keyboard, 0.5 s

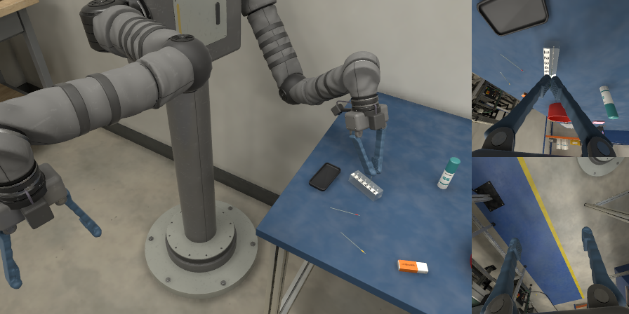R -299 561 375, 0 100 0, 72 0 70, 124. L 350 712 722, 21 88 -43, 89 0 45, 0. Camera 784, 0 68 73, 100 0 0

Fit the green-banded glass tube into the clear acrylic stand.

L> z26
